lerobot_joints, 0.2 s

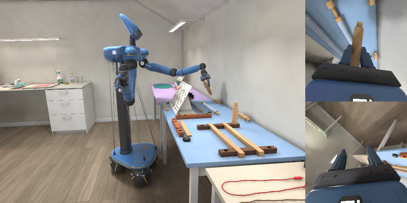R joints 81 29 132 1 -111 -57, 166 -724 1137, 13 -75 -65, 44 63 -64, 60. L joints -2 66 41 15 -91 -102, 799 136 1036, 26 -27 -93, 92 -23 32, 29. Torso joints 630. Base. Camera 699 -1998 1371, -23 95 -23, 97 22 -3
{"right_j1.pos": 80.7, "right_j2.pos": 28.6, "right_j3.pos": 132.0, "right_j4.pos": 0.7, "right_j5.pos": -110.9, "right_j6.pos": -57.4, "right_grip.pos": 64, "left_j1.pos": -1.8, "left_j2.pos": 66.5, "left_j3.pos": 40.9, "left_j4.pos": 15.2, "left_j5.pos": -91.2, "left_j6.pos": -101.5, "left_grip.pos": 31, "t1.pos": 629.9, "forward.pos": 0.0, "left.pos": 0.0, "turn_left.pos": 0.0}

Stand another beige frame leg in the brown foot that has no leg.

{"right_j1.pos": 80.5, "right_j2.pos": 28.6, "right_j3.pos": 131.6, "right_j4.pos": 0.6, "right_j5.pos": -110.6, "right_j6.pos": -57.4, "right_grip.pos": 64, "left_j1.pos": -1.9, "left_j2.pos": 66.8, "left_j3.pos": 40.3, "left_j4.pos": 15.1, "left_j5.pos": -90.9, "left_j6.pos": -101.5, "left_grip.pos": 0, "t1.pos": 630.0, "forward.pos": 20.5, "left.pos": -31.4, "turn_left.pos": -0.7}
